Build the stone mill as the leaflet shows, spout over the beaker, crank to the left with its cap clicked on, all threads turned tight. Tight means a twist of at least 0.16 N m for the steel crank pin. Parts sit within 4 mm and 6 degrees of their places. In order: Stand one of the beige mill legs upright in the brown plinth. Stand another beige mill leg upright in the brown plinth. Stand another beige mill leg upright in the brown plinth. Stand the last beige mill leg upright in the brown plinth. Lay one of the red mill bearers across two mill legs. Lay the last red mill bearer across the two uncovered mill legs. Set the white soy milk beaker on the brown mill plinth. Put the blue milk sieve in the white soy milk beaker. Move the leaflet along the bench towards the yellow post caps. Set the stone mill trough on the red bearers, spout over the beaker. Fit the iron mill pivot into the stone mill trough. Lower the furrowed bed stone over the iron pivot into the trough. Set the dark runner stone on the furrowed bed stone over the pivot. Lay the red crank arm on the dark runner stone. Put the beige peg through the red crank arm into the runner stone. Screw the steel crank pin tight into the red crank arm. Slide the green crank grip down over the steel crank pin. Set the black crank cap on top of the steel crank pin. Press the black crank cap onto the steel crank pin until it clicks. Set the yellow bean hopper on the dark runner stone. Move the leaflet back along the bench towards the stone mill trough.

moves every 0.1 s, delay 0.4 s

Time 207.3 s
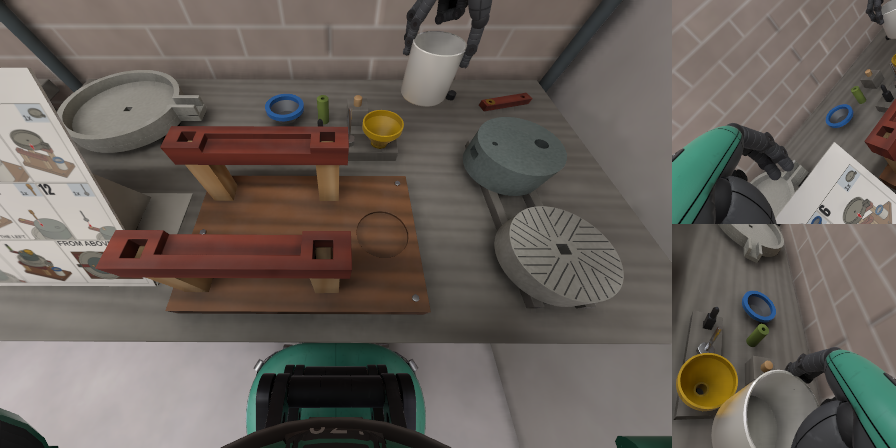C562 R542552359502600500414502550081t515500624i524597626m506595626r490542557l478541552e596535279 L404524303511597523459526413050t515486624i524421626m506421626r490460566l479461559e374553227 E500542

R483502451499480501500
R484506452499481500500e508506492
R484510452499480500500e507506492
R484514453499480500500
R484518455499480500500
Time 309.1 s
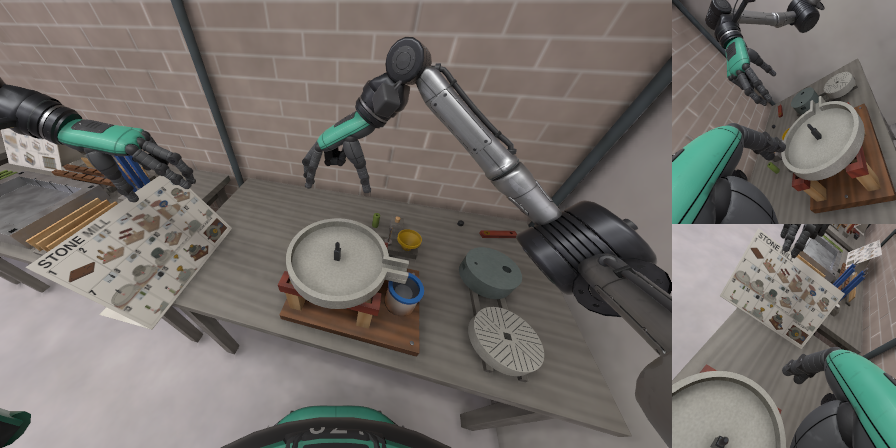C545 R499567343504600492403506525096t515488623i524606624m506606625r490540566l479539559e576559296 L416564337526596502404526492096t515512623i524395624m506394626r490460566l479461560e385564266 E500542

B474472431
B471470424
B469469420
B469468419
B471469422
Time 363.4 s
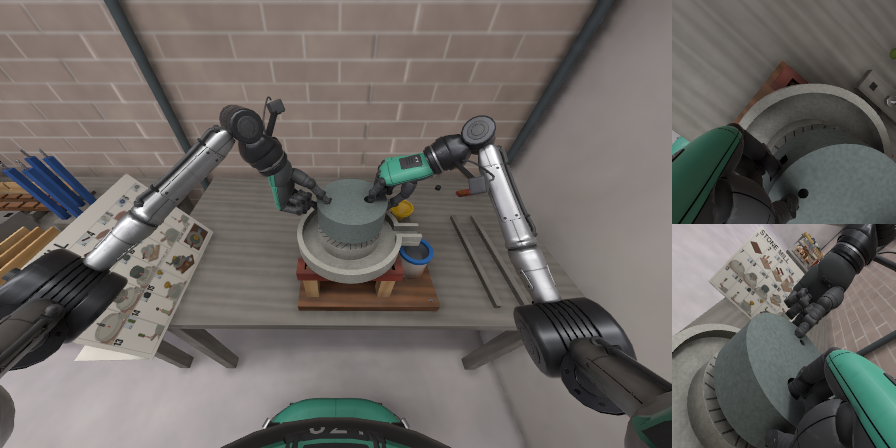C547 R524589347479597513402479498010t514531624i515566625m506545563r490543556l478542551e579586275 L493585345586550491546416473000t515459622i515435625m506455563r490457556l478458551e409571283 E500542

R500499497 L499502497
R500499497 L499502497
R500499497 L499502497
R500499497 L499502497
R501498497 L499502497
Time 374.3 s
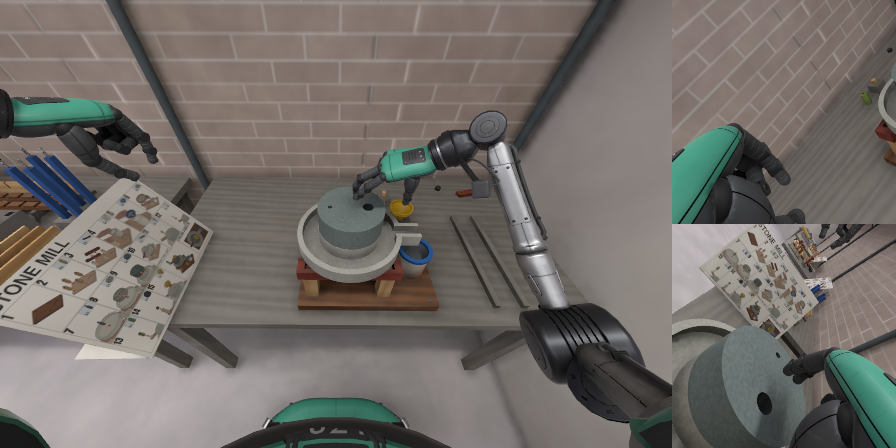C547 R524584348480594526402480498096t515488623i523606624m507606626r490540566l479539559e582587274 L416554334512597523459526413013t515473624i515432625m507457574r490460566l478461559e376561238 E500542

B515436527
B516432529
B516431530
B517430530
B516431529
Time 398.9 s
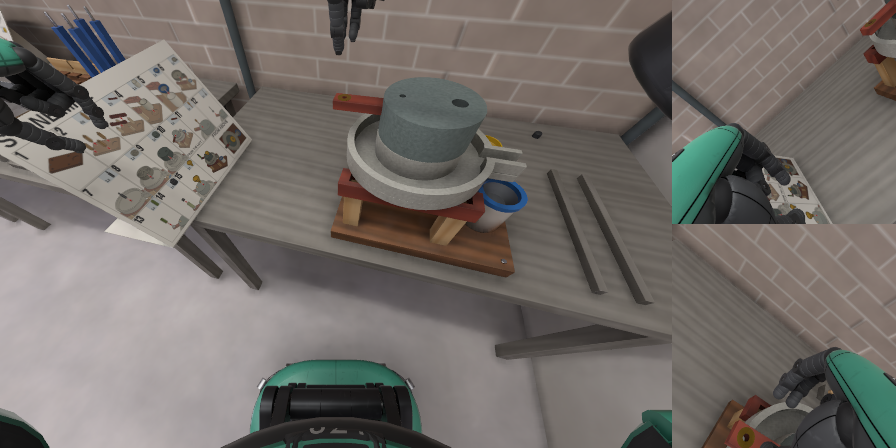C556 R501532352503600498525501597040t515519625i524575626m506574625r490540566l478539559e566513293 L416546316511597524459526413013t515473624i515432625m507457574r490460566l478461559e379566231 E500542

B538493466
B539493465
B540492465
B539492466
B536493468
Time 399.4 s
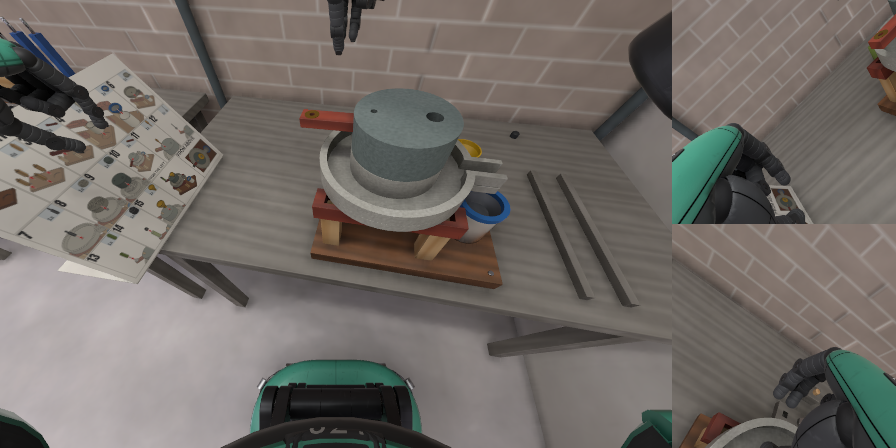C556 R501532352503600498525501597040t515519625i524575626m506574625r490540566l478540559e565513292 L416546316511597523459526413013t515473624i515432625m507457574r490460566l478461559e378566228 E500542

B532494471
B528495475
B522496481
B515498487
B508499493
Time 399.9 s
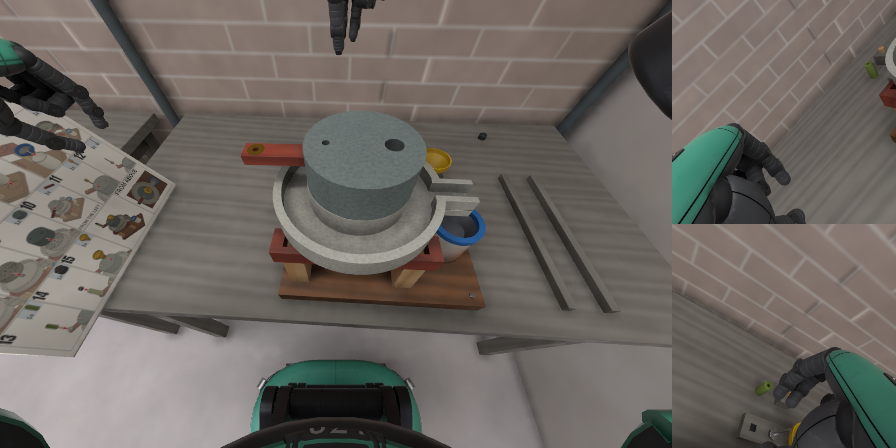C557 R501532352502600498525502597040t515519625i524575626m506574625r490540566l478540559e565513291 L416546316511597523459526413013t515473624i515432625m507457574r490460566l478461559e378566228 E500542

hold
hold
hold
hold
hold
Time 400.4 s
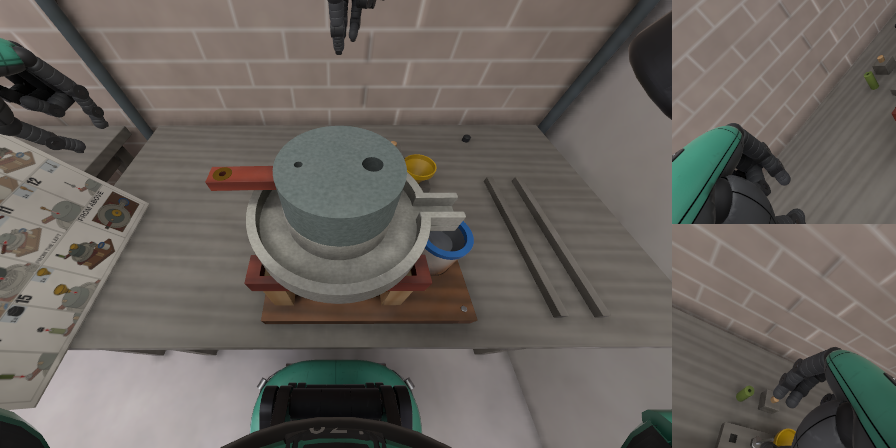C557 R501532352502600498525502597040t515519625i524575626m506574625r490540566l478540559e566513292 L416546316511597523459526413013t515473624i515432625m507457574r490460566l478461559e378566230 E500542

R508513510500498500500t500503500i500497500m501497500
R516527519500497500500t501506499i500496499m500498499
R524538526500496500500t500503500m500498500
R526541526501495501500i500499500m500499500
R527542525501495501500t500499500
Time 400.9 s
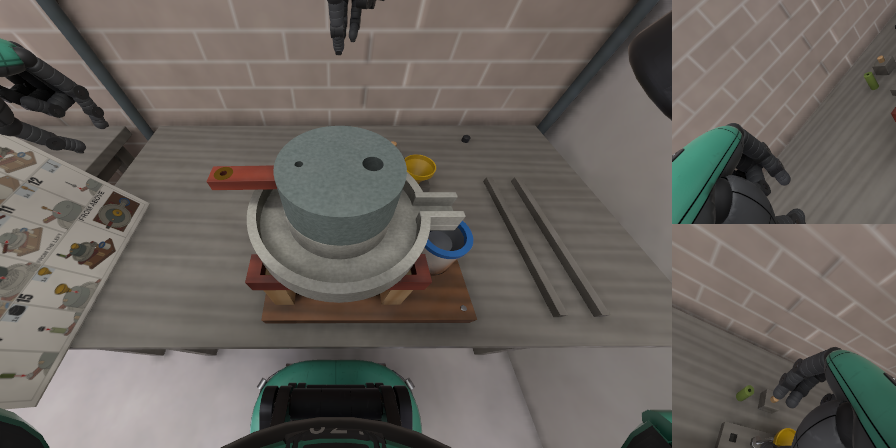C557 R501532352502600498525501597040t515519625i524575626m506574625r490540566l478539559e566513293 L416546316511597523459526413013t515473624i515432625m507457574r490460566l478461559e379566231 E500542

R527542524501495500500e521520496
R528542524501495500500e519518495
R528543524500495500500
R528542524500495500500
R527543524501495500500
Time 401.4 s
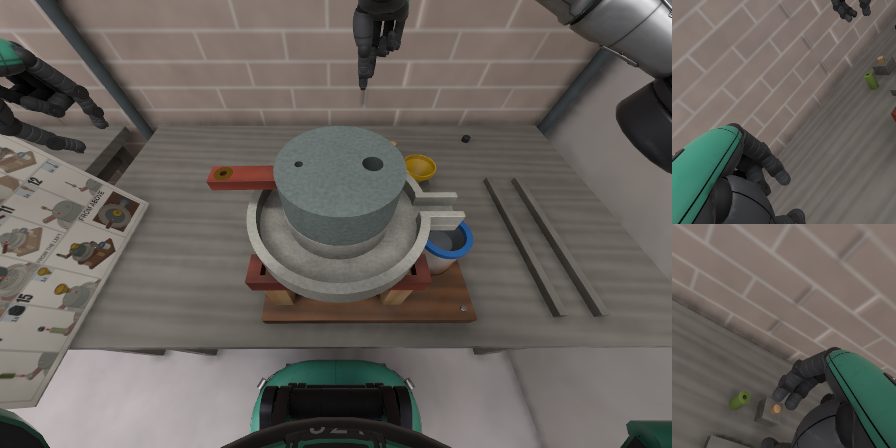C557 R513552364502600498517502599034t515523624i524571626m506572625r490540566l478540559e575524293 L416546316511597523459526413013t515473624i515432625m507457574r490460566l478461559e379566231 E500542

R527542524501495501500
R527542524501495501500
R527540523501495500500
R525537522501496500500e499512499
R520531518501497500500
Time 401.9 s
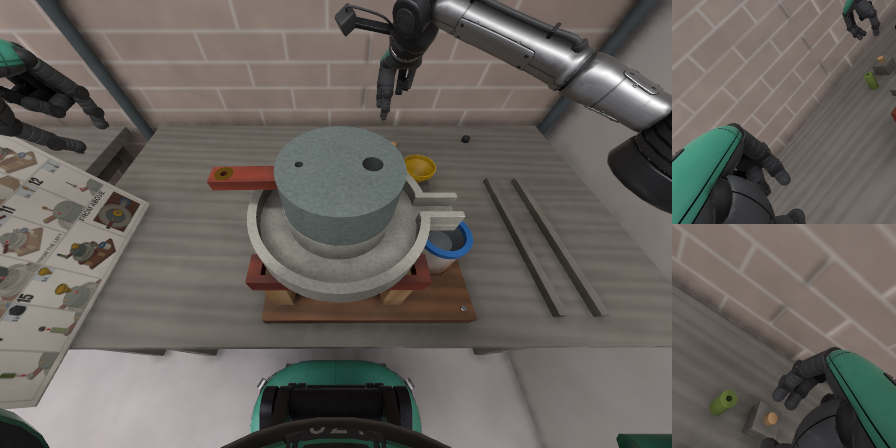C556 R527574376502600498507502600034t515523624i524571626m506571625r490540566l478540559e582534290 L416546316511597523459526413013t515473624i515432625m507457574r490460566l478461559e379566231 E500542

R515524514501497500500
R508514508
hold
R500499500
hold
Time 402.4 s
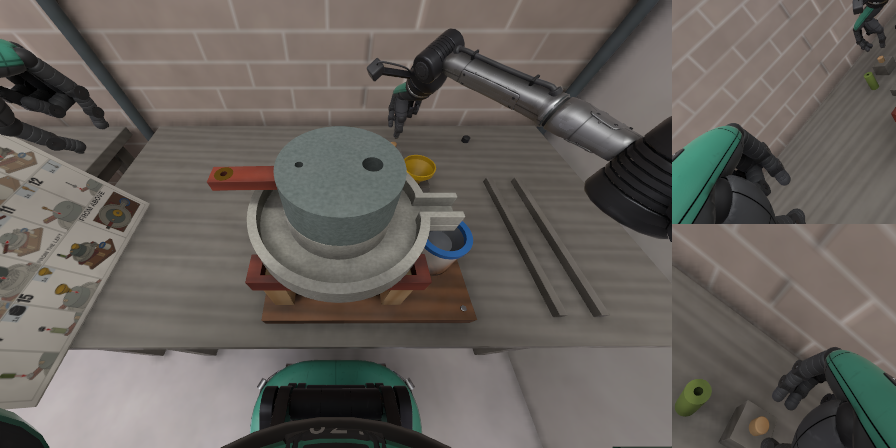C556 R539592387502600498500502600034t515523624i524571626m506571625r490540566l478540559e583541290 L416546316511597523459526413013t515473624i515432625m507457574r490460566l478461559e379566231 E500542

hold
R500512500
R500524499
R499529499
R500522500
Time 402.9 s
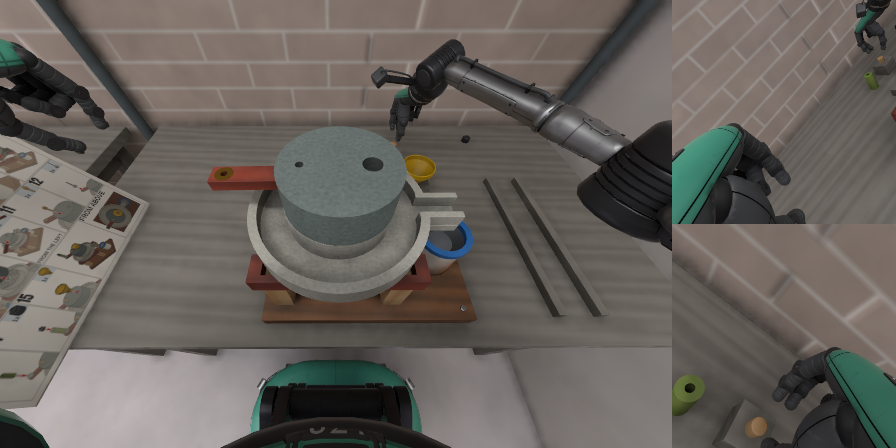C556 R541595388502600499499501600034t515522624i524571626m506571625r490540566l478540559e582543290 L416546316511597523459526413013t515473624i515432625m507457574r490460566l478461559e379566231 E500542

R500512500
hold
hold
Rt500502500i500496500m500498500
Rt500505500i500494500m500496500
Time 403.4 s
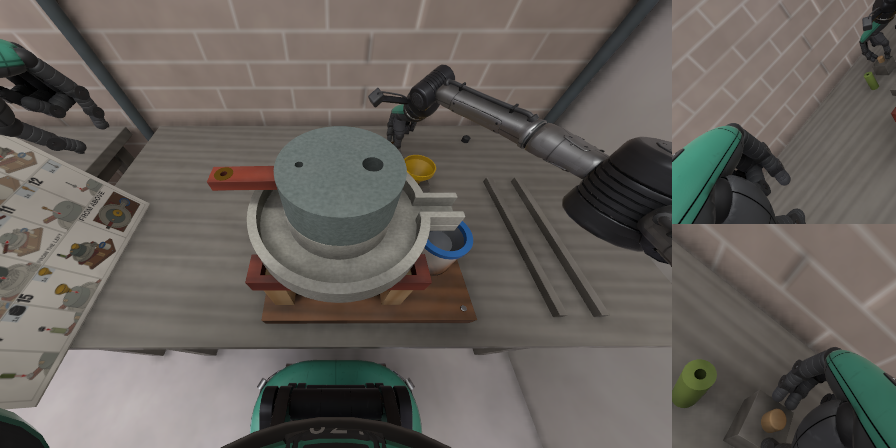C556 R540605388502600499499501600034t515523624i524571626m506571625r490540566l478540559e581547289 L416546316511597523459526413013t515473624i515432625m507457574r490460566l478461559e379566231 E500542

Ri500494499m500495500
Rt500504500i500494499m500495500
Rt500504500i500494500m500495500
Ri500496500m500495500
Rt500504500i500496500m500495500
Rt500504500i500495500m500495500
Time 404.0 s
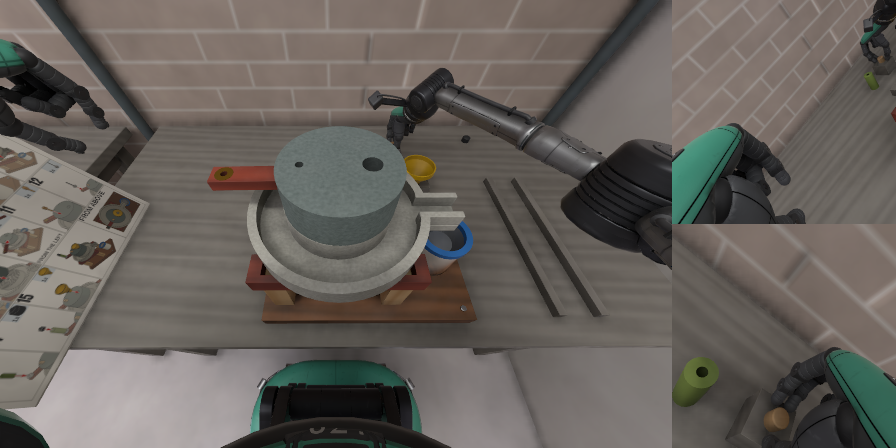C556 R540605388502600499499501600026t515526624i524566626m506568625r490540566l478540559e581548289 L416546316511597523459526413013t515473624i515432625m507457574r490460566l478461559e379566231 E500542

Rt500504500i500497500m500495500
Rt500499500i500501500m500498500
Rt500507498i499497498m500498498
Rt501514496i499493498m500495497r500500497l501500498
R500499499t501514496i499493498
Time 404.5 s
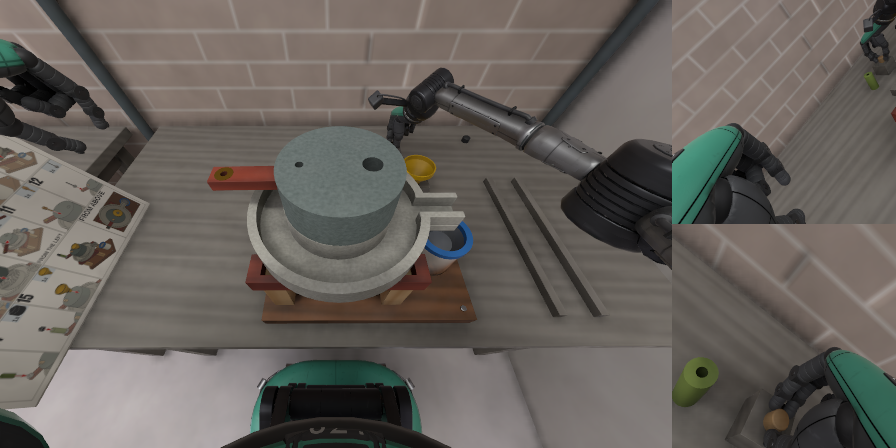C556 R540605388502600499499501600015t515531624i524560626m506561625r490540566l478540559e581548289 L416546316511597523459526413013t515473624i515432625m507457574r490460566l478461559e379566231 E500542

R500490500i499493498r500500497l501501497
R500479500m499494498r500500497
R499464499i498493498l500500498e506484501
R499455497500499500500r500500497l500500498e508480500
R497448493500497500500e510478499
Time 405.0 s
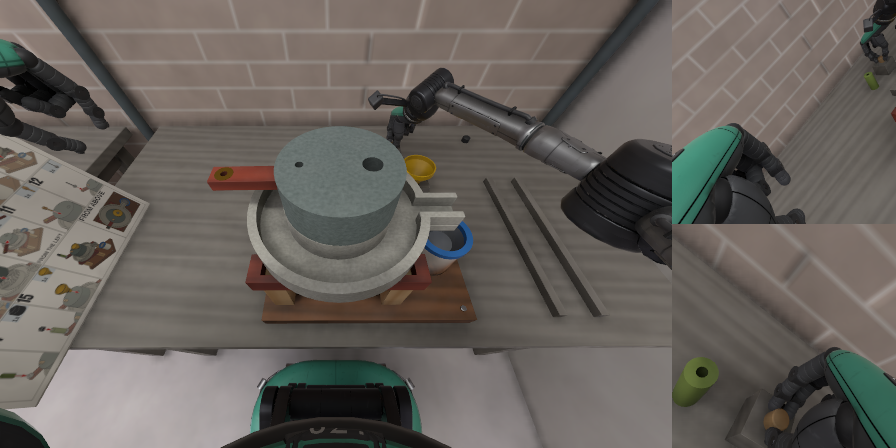C556 R540605388502600499499501600012t515533624i524560625m507560625r490540564l479540558e581548289 L416546316511597523459526413013t515473624i515432625m507457574r490460566l478461559e379566231 E500542

R493446488500494501500r500501497l500501498e511479497
R490446484500493500500
R488447481500493500500t502514495i499491497m500494497r500501497l500501498
R486449478499494500500t502516495m500493497l500501498
R485452475499494500500t502517494i498490496m500492496r500501498
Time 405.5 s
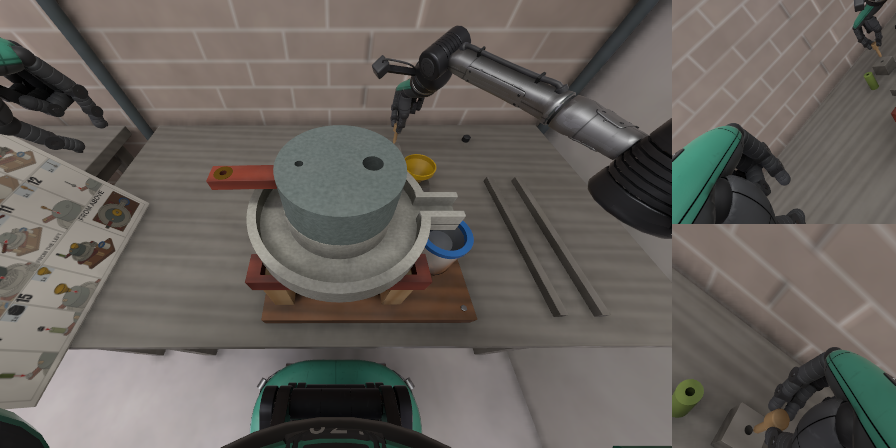C557 R540587387502600499497501600012t515533624i523560626m506559625r490540560l479540554e584540289 L416546316511597523459526413013t515473624i515432625m507457574r490460566l478461559e378566231 E500542

R483454472500493500500
R481456468500493500500r499502499e506482496
R479460465499493500500e505482496
R478463463499493500500e503483497
R476467462499493500500
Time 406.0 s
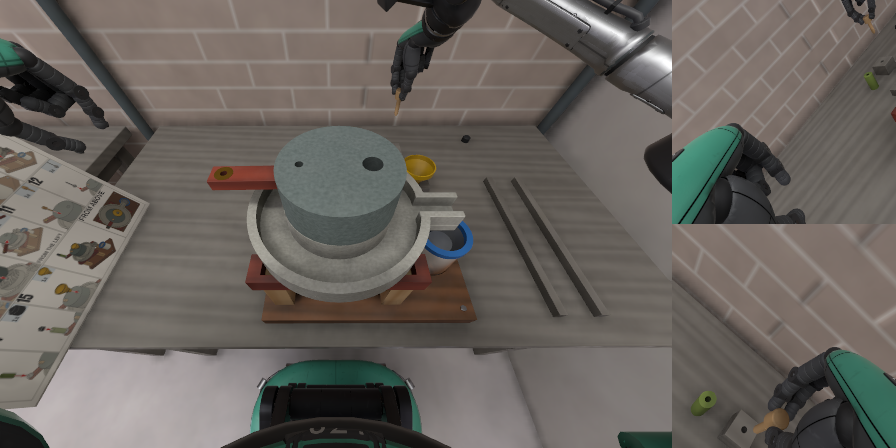C557 R534562377502600500486501599011t515533624i524559626m506559625r490541557l478542552e588531288 L416546316511597523459526413013t515473624i515432625m507457574r490460566l478461559e379566231 E500542

R474469460499494500500
R473473457499494500500
R472477455499493500500
R472481454500493500500
R472485454500493501500e496490500
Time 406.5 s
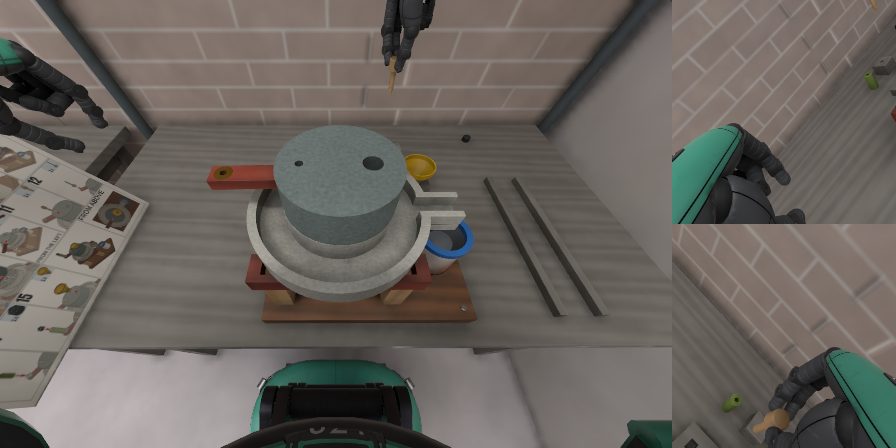C557 R523542360502600500474501597011t515533624i523559625m506559625r490543556l478542551e591523285 L416546316511597523459526413013t515473624i515432625m507457574r490460566l478461559e379566231 E500542

R471488453499494501500e495488500
R471491452499494500500
R470495452499493500500
R470498453499493500500
R472502455499493500500
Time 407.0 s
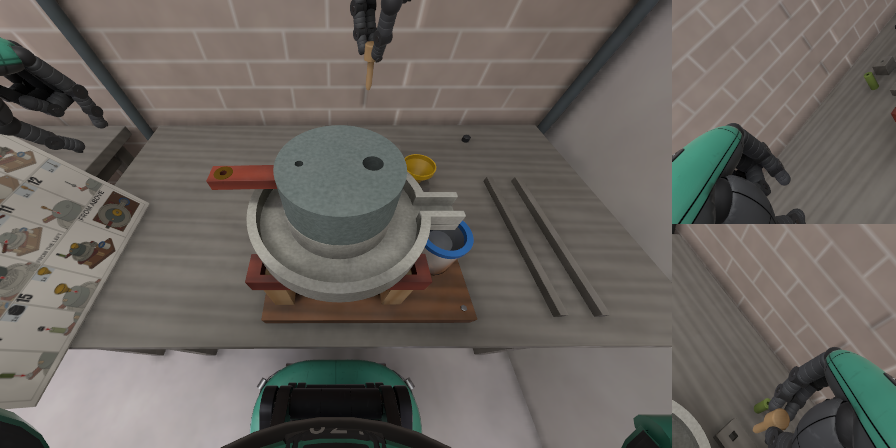C557 R511532340502600501465500594011t515533624i523559625m506559625r490543556l478542551e590518285 L416546316511597523459526413013t515473624i515432625m507457574r490460566l478461559e379566231 E500542

R474506458500494500500
R478508464500495500500
R483508472499496500500e492496503
R491505484
hold
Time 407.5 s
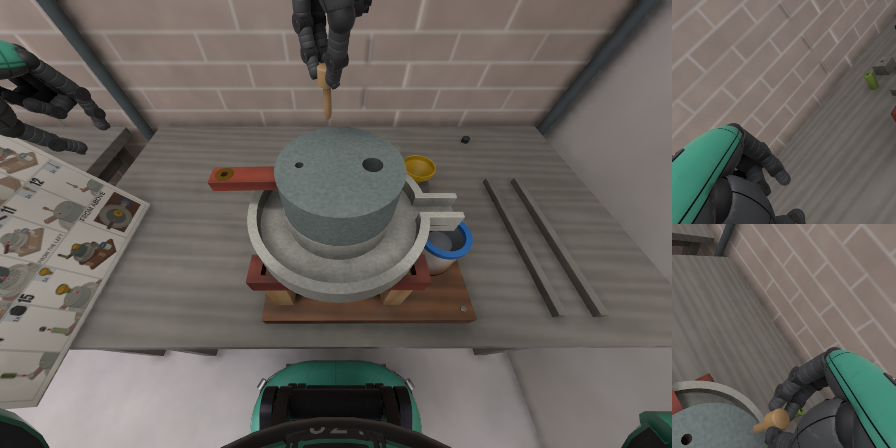C556 R496529317502600500455501589011t515533624i523559625m506559625r490543556l478542551e584515287 L416546316511597523459526413013t515473624i515432625m507457574r490460566l478461559e379566231 E500542

hold
hold
hold
R500501500
R500503500500500501500
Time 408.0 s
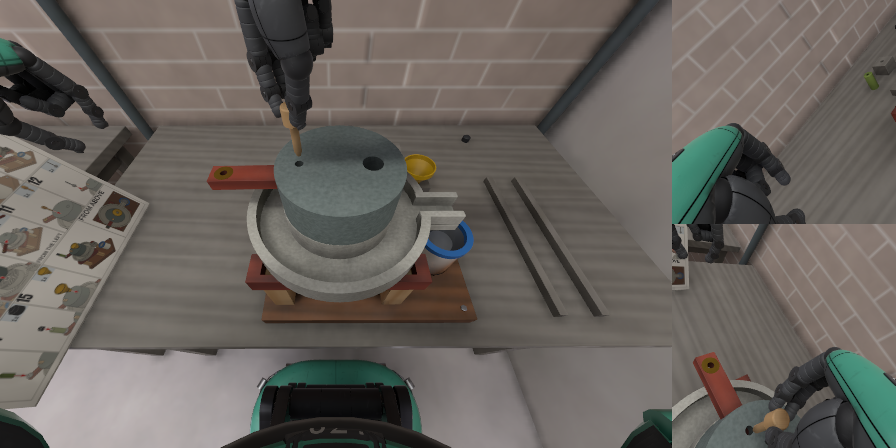C557 R488532303502600500449501586011t515533624i523559625m506559625r490543556l478542551e580512289 L416546316511597523459526413013t515473624i515432625m507457574r490460566l478461559e379566231 E500542

R500505500
R500506500500500502500
R500506500
R500506500
R500506500
R500506500
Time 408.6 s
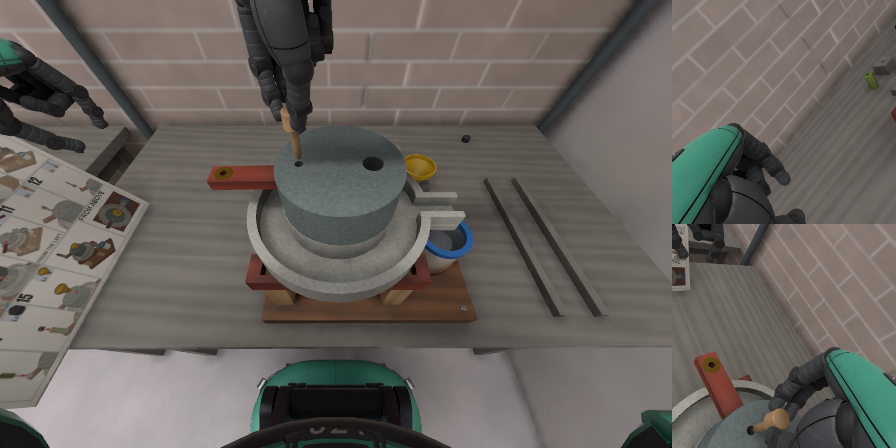C557 R488533303501600500449501586011t515533624i523559625m506559625r490543556l478542551e581513289 L416546316511597523459526413013t515473624i515432625m507457574r490460566l478461559e379566231 E500542

R500506500
R500506500
R501506500
R501506500
R500506500
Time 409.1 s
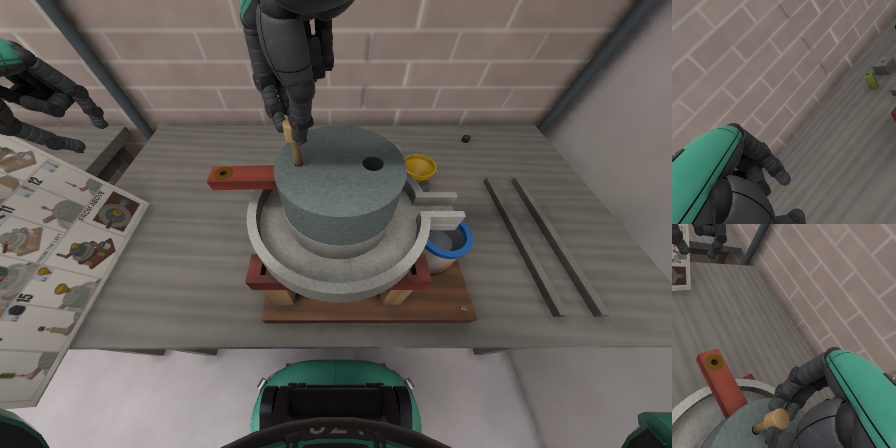C557 R488536303500600500449500586011t515533624i523559625m506559625r490543556l478542551e582516289 L416546316511597523459526413013t515473624i515432625m507457574r490460566l478461559e379566231 E500542

R500506499
R500506499
R500506500
R500505500
R500505500
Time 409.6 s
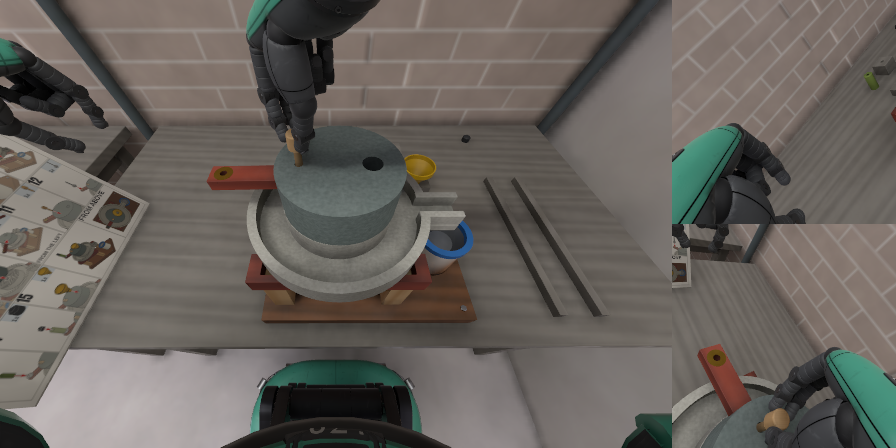C557 R488540303500600500449500586011t515533624i523559625m506559625r490543556l478542551e583517289 L416546316511597523459526413013t515473624i515432625m507457574r490460566l478461559e379566231 E500542

R500506500
R500506500
R500506500
R500506500
R500505500
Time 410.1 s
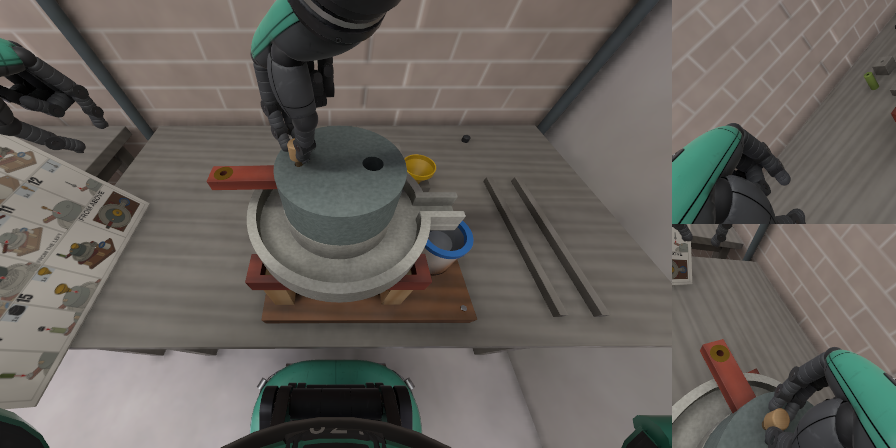C557 R488543303500600500449500586011t515533624i523559625m506559625r490543556l478542551e583519289 L416546316511597523459526413013t515473624i515432625m507457574r490460566l478461559e379566231 E500542

hold
Rm500493497
hold
hold
R500500500
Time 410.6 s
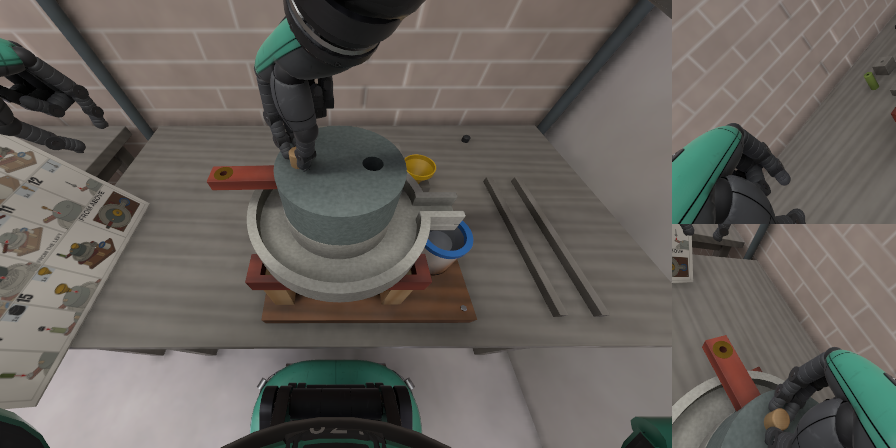C556 R488545303499600500448500586011t515533624i523559625m506559624r490543556l478542551e583520289 L416546316511597523459526413013t515473624i515432625m507457574r490460566l478461559e379566231 E500542

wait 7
Rt501512496i499493497m500495498
Rt500504499i500498499m500499499
R500501500t500499500i500501500m500501500
Rt500499500i500501500m500502500
Rt500498500i499502500m500502500
Rt500498500i500503500m500503500
Rt500494500i500508500m500507500r500499502l500499501
Rt500490500i500511500m500511500r500498504l501498503
Rt500492500r500499503l501498506
Rr500499506l500499504
